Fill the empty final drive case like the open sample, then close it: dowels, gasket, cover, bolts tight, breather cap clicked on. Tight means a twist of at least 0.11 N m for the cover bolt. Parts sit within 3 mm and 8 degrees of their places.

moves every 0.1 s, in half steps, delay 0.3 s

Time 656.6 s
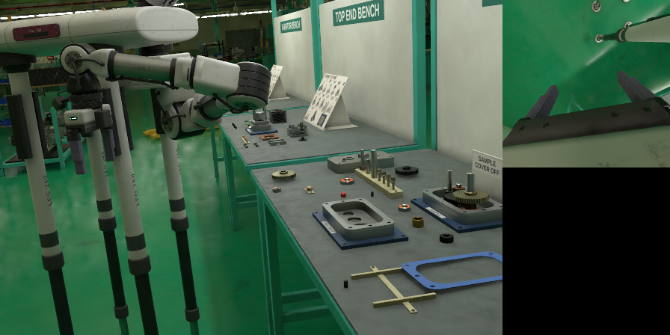C514 R407562531501600500525500597110e495526536

hold
hold
hold
hold
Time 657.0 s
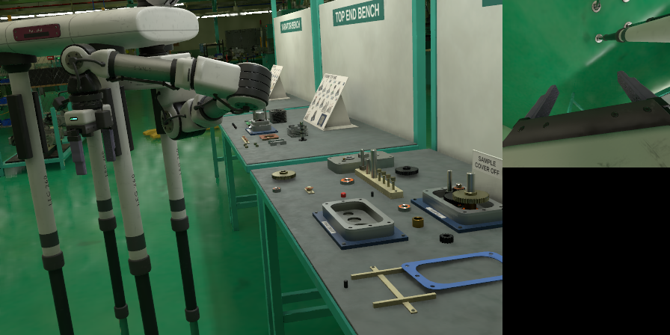C514 R408562531500600500525500597110e495526536

hold
B504499500
B513495500
B521492500
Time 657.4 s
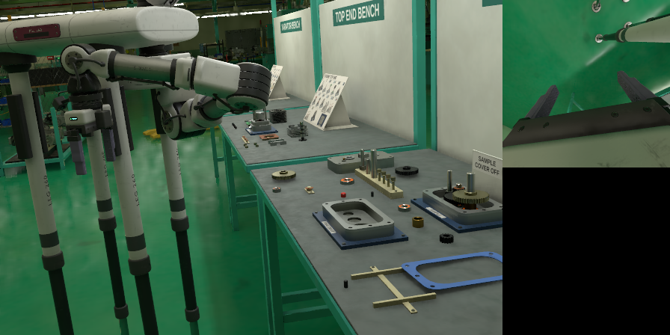C514 R408562531500600500525500597110e495526536

B520493500
hold
hold
hold
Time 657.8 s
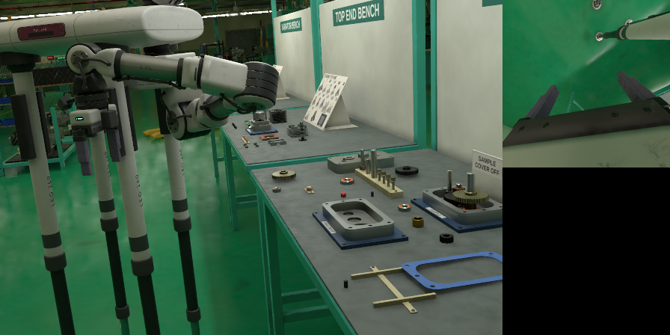C514 R415562526500600500525500597110e501526532

hold
hold
hold
hold
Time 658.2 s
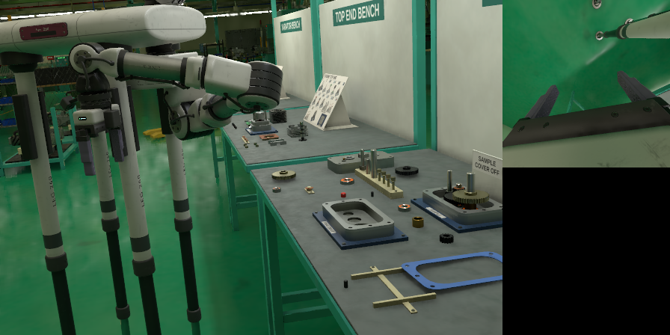C514 R414562527500600500525500597110e501526532

hold
hold
B496503500
B487508500
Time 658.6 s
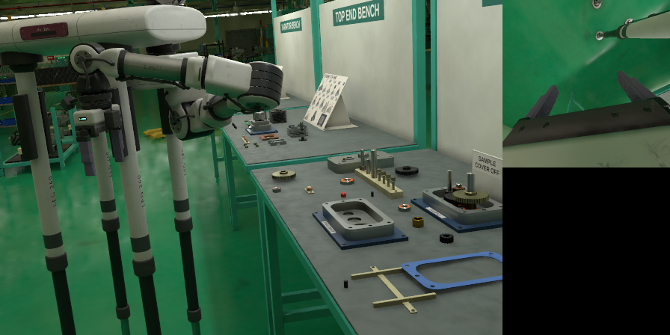C514 R414562527500600500525500597110e501526532

B480513500
B480512500
B489507500
hold
